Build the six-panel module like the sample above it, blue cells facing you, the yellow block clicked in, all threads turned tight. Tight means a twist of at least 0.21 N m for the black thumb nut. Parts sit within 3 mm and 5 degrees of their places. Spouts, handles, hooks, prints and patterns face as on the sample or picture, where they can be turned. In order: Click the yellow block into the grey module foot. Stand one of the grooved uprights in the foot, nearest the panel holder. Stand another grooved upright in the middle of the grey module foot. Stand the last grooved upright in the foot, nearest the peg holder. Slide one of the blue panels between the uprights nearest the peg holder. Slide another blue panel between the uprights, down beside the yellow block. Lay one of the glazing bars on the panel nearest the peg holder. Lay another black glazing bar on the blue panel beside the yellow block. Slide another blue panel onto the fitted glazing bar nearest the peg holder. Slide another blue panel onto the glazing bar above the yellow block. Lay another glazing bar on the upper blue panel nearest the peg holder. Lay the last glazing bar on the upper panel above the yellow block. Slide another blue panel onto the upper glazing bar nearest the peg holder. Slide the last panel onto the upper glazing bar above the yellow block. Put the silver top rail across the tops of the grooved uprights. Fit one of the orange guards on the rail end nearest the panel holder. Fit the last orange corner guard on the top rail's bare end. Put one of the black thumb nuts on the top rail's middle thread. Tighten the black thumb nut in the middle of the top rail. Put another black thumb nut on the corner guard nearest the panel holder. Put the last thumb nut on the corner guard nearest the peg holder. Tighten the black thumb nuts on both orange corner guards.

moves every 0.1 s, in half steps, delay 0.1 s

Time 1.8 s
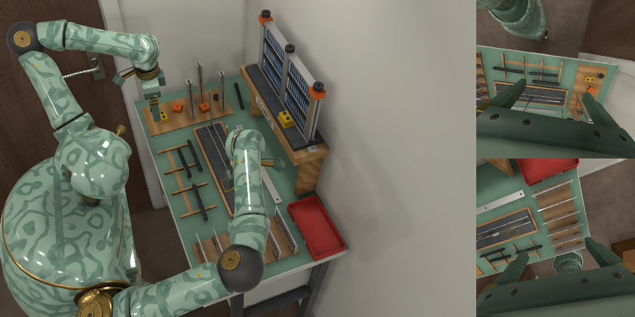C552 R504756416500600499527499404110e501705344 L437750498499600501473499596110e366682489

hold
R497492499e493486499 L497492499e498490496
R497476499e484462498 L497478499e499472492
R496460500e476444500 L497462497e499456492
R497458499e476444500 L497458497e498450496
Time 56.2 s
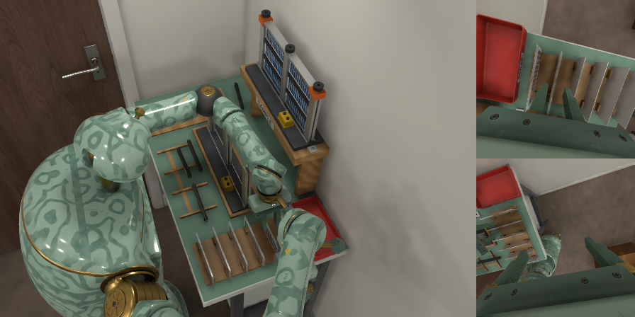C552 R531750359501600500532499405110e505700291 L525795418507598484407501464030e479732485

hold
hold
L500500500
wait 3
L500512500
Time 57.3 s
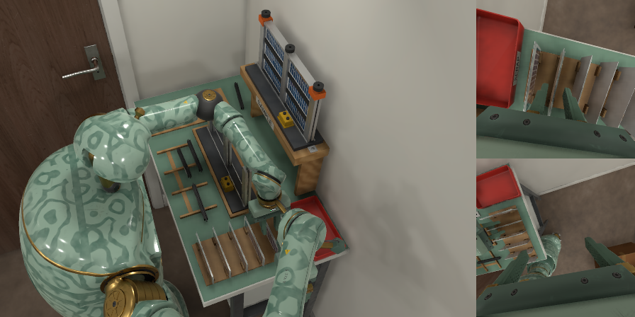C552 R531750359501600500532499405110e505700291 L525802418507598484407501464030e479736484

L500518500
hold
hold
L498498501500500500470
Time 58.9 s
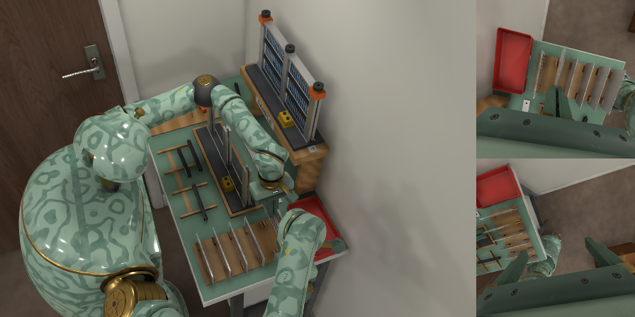C552 R531750359501600500532499405110e505700291 L526772418507598484407501464003e478719484

L497394503
L494402511
L484420529
L477442552
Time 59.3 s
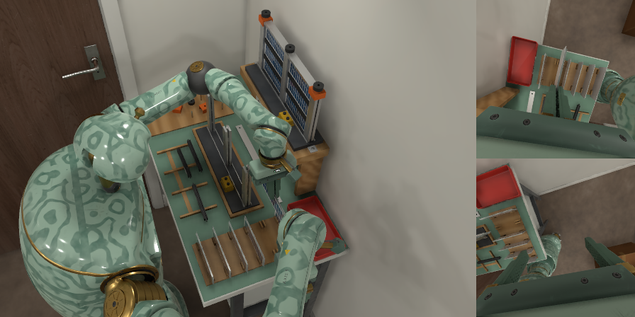C552 R531750358501600500532499405110e505700291 L525752420507598483407501463003e475707485

L466466575
L458482591e449500576
L455490599
L456492601
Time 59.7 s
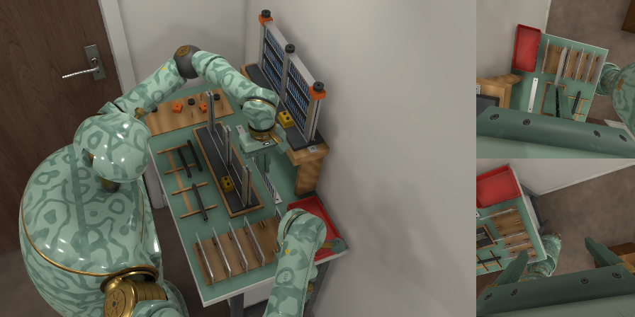C552 R531750359501600500532499405110e505700291 L517747438508598483407501463003e464705500

L456492601
L453494600
L453494600
L455494599
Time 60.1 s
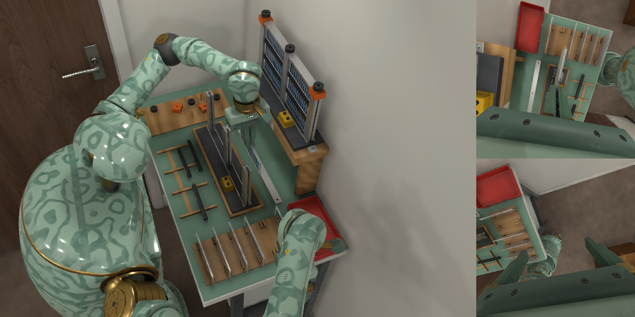C552 R531750359501600500532500405110e505700291 L507745460507598483407501463003e448707513

L456494601
L454492602
L454492602
L454492602
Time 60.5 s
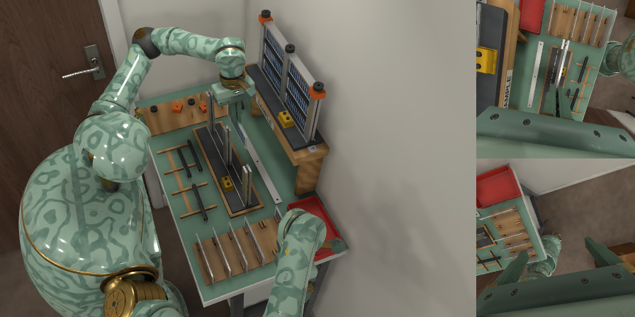C552 R531750359501600500532499405110e505700291 L498744481507598483407500464003e431709521

L456494601
L456496601
L458500598
L462508587
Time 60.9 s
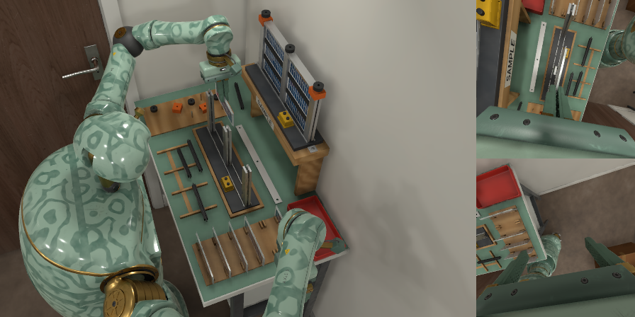C552 R531750359501600500532499405110e505700291 L488743502507598482407500464003e417712525

L474530555
L487548525
L499538507
hold
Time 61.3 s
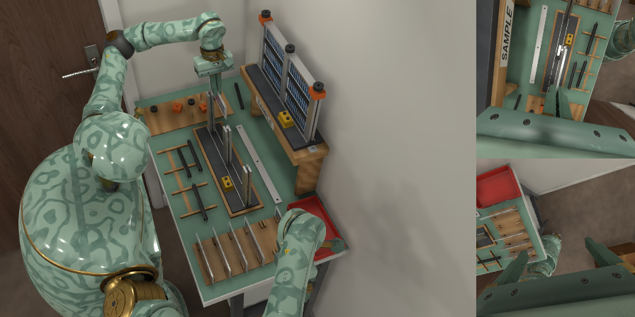C552 R531750359501600500532499405110e505700291 L485750509506598483407500463003e412716526

hold
L497498499
hold
hold
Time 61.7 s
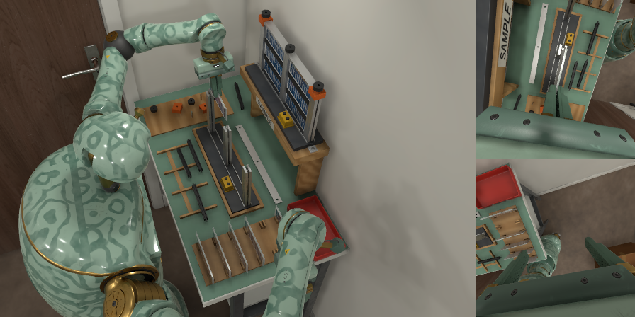C552 R531750359501600500532499405110e505700291 L485750509506598483407500463003e412716526

hold
L500504500
L500512500
L497524499
L497528499
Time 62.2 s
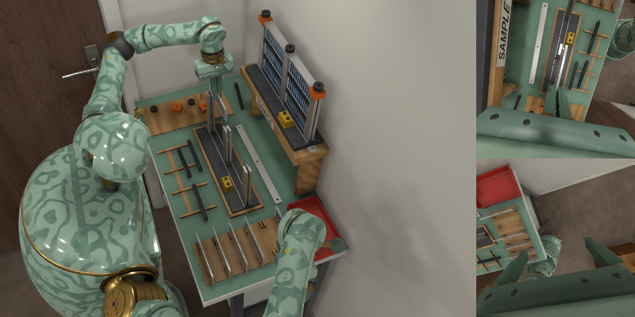C552 R531750359501600500532499405110e505700291 L485753509506598483407500464003e412717527

L498524501
L500518500
L500512500
L499508498
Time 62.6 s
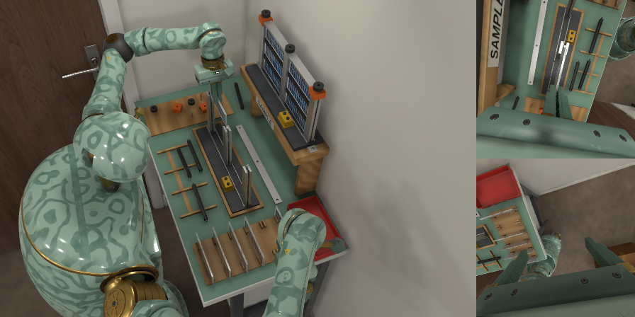C552 R531750359501600500532499405110e505700291 L485757509506598483407500464003e411719527

hold
hold
L498498501
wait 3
L500514500
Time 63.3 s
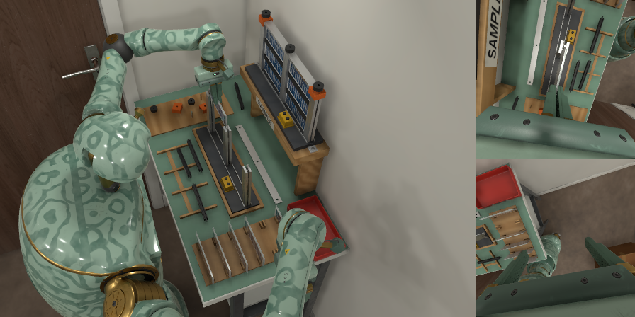C552 R531750359501600500532499405110e505700291 L485758509506598483407500464003e411719527

L499532498
L499556498
L500574500
L498582501498500501500
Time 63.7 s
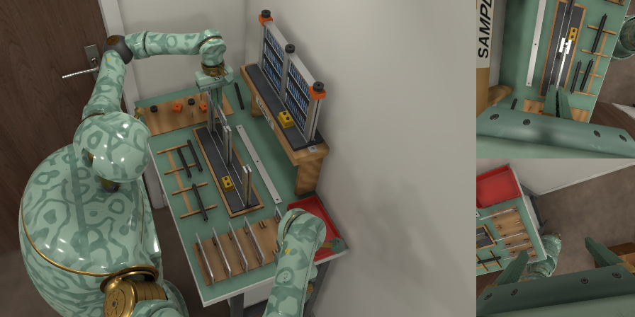C552 R531750359501600500532499405110e505700291 L485767509506598483407500464003e410723527

L498584501
L499584498
L499584498e503514501
L498582501
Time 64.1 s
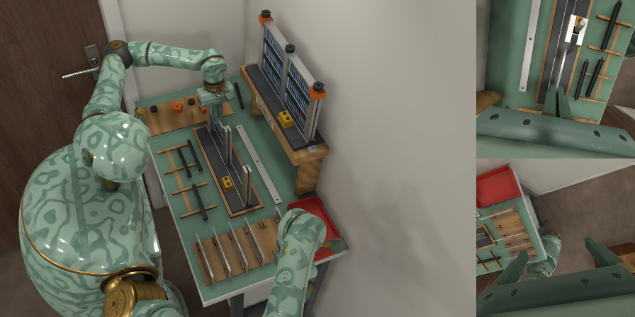C552 R531750359501600500532499405110e505700291 L485783509505598483407499464003e410726528

L498578501
L500560500
L500538500
L500520500
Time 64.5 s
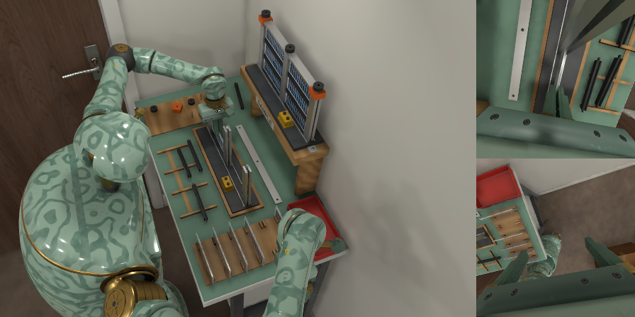C552 R531750359501600500532499405110e505700291 L484800509505598483407499464003e411730528

L499510498
hold
hold
L498500501
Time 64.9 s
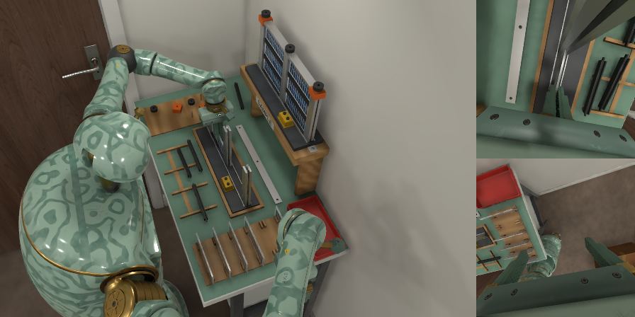C552 R531750359501600500532499405110e505700291 L484802509506598483407499464003e412730528

hold
hold
hold
L500502500500500500528
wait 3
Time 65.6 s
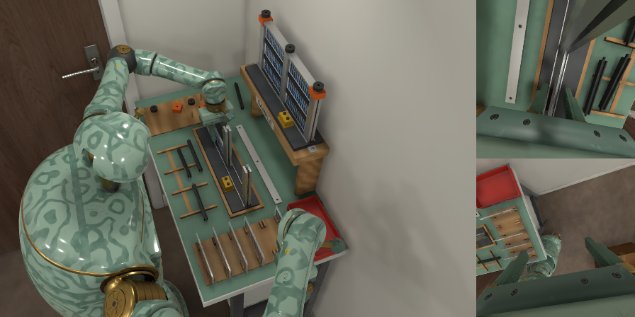C552 R531750359501600500532499405110e505700291 L484802509506598483407499464031e412730528

L499486498
L497466499
L498438501
L500412500
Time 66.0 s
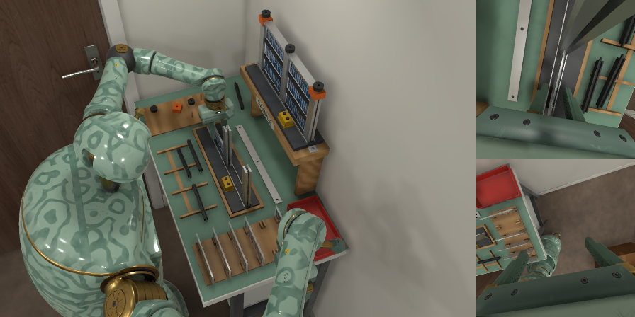C552 R531750359501600500532499405110e505700291 L484796509506598483407499464031e410729528

L499396498
L499390498
L499390498
L498392496e508466499
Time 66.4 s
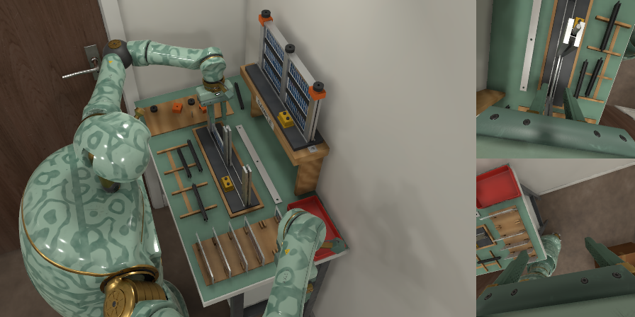C552 R531750359501600500532499405110e505700291 L485773509506598483407500464031e410724527

L494406483e511468495
L491428465e509474496
L486454440e503482497
L483476418e508490499
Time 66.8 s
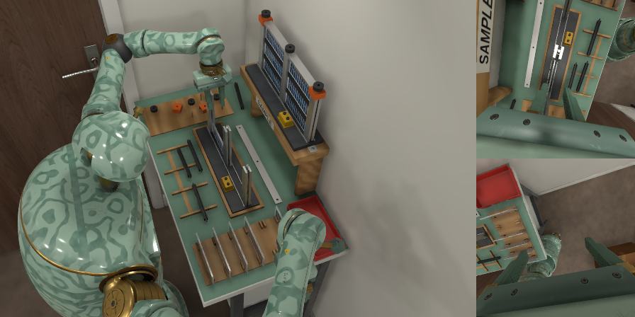C552 R531750359501600500532499405110e505699291 L483757502506598483407500464031e411718527

L480496402e511496500
L480510397
L485522397
L490532395
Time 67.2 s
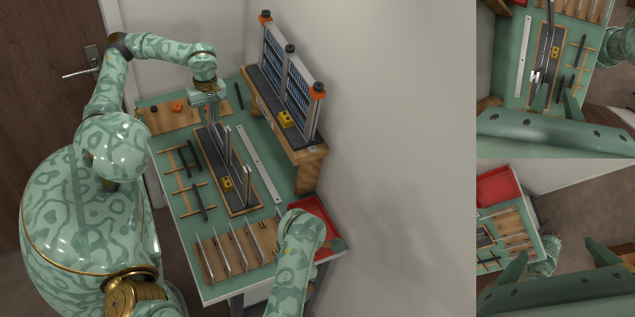C552 R531750359501600500532499405110e505700291 L480758481506598484407500464031e415717526

L494540395
L495544397
L495544397
L497544396
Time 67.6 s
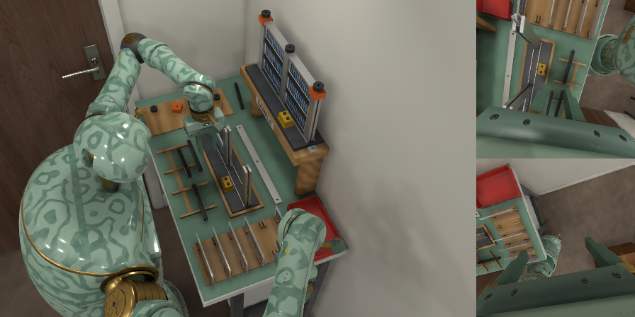C552 R531750359501600500532499405110e505700291 L479767460506598484407500464031e429717524

L498544398e593500467
L497544396e599506458
L495544397e603514447
L495544397
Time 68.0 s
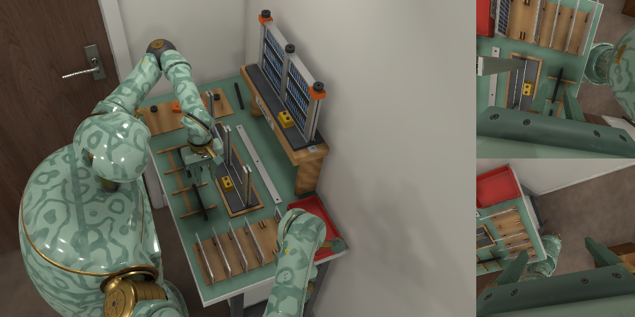C552 R531750359501600500532499405110e505700291 L478776438506598484407500464031e450718515

L495544397
L497544396
L496544394
L494544395
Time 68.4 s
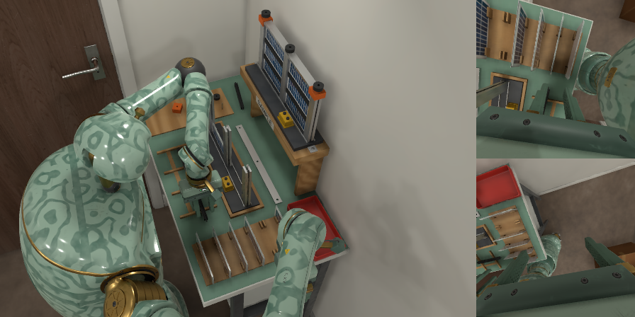C552 R531750359501600500532499405110e505700291 L478785417506598484407500464031e470723498

L495546401
L496548414
L497538435
L498520466
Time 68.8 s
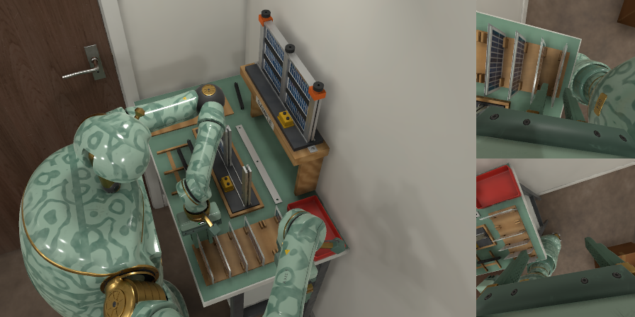C552 R531750359501600500532499405110e505700291 L477794400506598484407500464031e481730480

hold
hold
hold
hold
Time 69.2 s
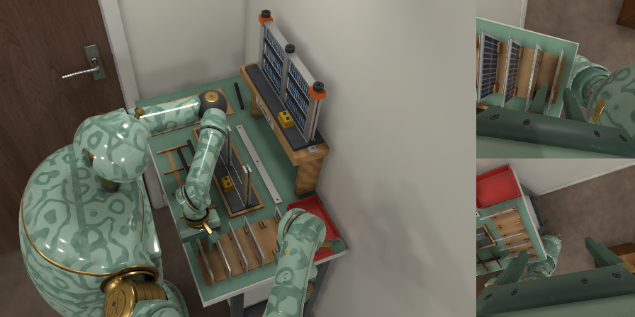C552 R531750359501600500532499405110e505700291 L477795398507598483407500464031e482731479

L500514500
L500528500
L500534500
L499534498
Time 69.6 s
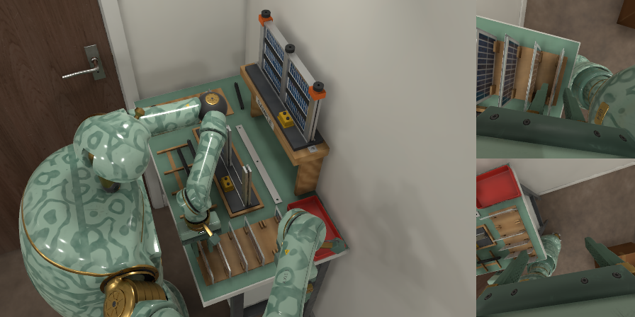C552 R531750359501600500532499405110e505700291 L477800398507598483407500464031e482734479

L499526498
L500516500
L500508500
L498502501
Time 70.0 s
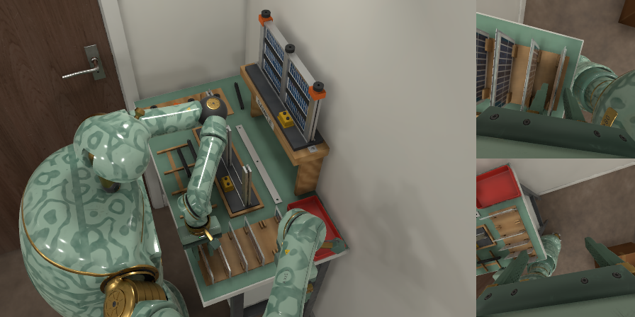C552 R531750359501600500532499405110e505700291 L477804398507598483407500464031e482736478

hold
L498498501500500500470
hold
hold
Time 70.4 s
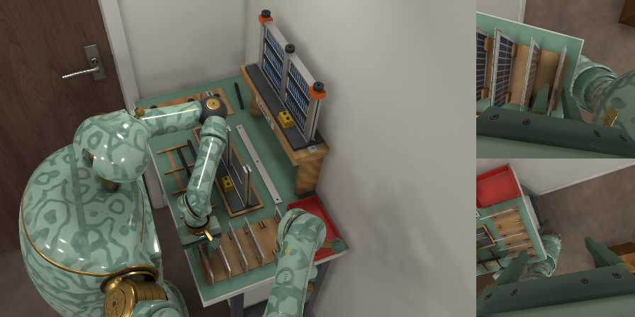C552 R531750359501600500532499405110e505700291 L477804398507598483407500464003e482736478

hold
L500494500
L501470506
L504442518
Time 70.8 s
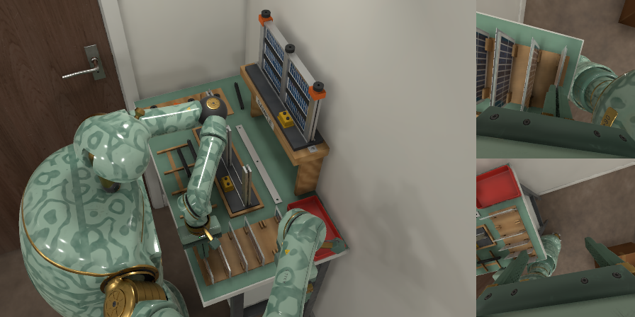C552 R531750359501600500532499405110e505700291 L477802399507598483407500464003e482735479

L511426543
L517424567
L520426579
L522426582
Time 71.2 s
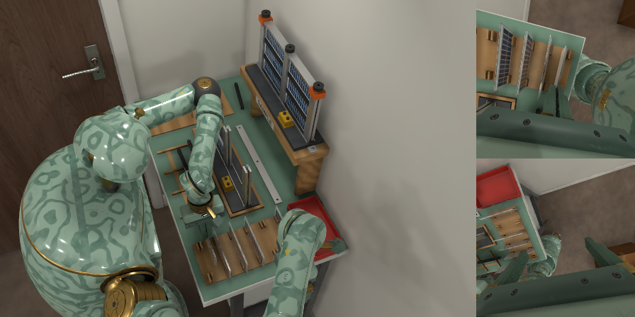C552 R531750359501600500532499405110e505700291 L480786411507598482407500464003e474724492

L522426582
L522426582
L522426582
L522426582
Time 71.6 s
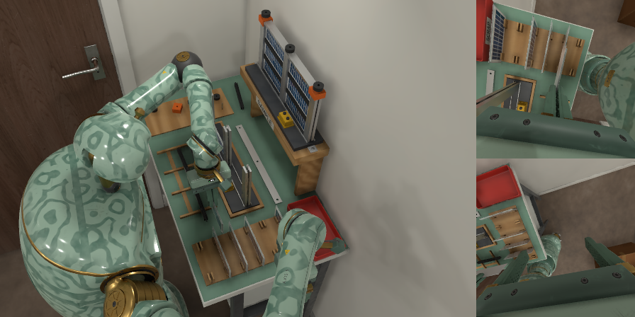C552 R531750359501600500532499405110e505700291 L485771428507598482407500464003e460715507

L522426582
L522426582
L523428582
L526434583
